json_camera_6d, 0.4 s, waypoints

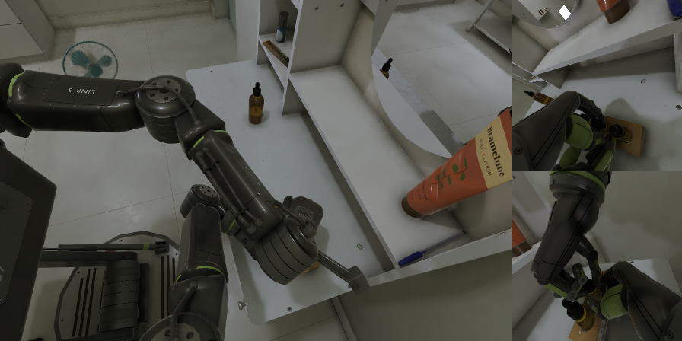R 88 146 565, 81 1 59, 34 81 -48, 6, tips 17 35 123, 15 66 125, 7 45 63, -10 43 56, -22 42 51. L 95 133 538, -4 51 86, -49 74 -47, 14, tips 15 -30 124, 25 -58 126, 6 -59 125, -10 -40 63, -21 -39 57. Base. Camera 594, 4 -51 -86
{"right": {"position": [0.088, 0.146, 0.565], "rotation": [0.480, -0.584, -0.654, 0.338, 0.812, -0.477], "gripper": 0.006, "thumb": [0.017, 0.035, 0.123], "index": [0.015, 0.066, 0.125], "middle": [0.007, 0.045, 0.063], "ring": [-0.010, 0.043, 0.056], "little": [-0.022, 0.042, 0.051]}, "left": {"position": [0.095, 0.133, 0.538], "rotation": [0.872, 0.438, -0.217, -0.487, 0.738, -0.467], "gripper": 0.014, "thumb": [0.015, -0.030, 0.124], "index": [0.025, -0.058, 0.126], "middle": [0.006, -0.059, 0.125], "ring": [-0.010, -0.040, 0.063], "little": [-0.021, -0.039, 0.057]}, "base": [0.000, 0.000, 0.000]}

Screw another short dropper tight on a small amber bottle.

{"right": {"position": [0.087, 0.148, 0.567], "rotation": [0.486, -0.582, -0.652, 0.337, 0.813, -0.475], "gripper": 0.000, "thumb": [0.021, 0.076, 0.099], "index": [0.025, 0.020, 0.098], "middle": [0.007, 0.044, 0.063], "ring": [-0.010, 0.044, 0.055], "little": [-0.021, 0.041, 0.052]}, "left": {"position": [0.095, 0.133, 0.539], "rotation": [0.726, 0.607, -0.324, -0.686, 0.608, -0.399], "gripper": 0.001, "thumb": [0.017, -0.053, 0.116], "index": [0.022, -0.045, 0.121], "middle": [0.005, -0.049, 0.120], "ring": [-0.010, -0.040, 0.060], "little": [-0.021, -0.040, 0.055]}, "base": [0.000, 0.000, 0.000]}
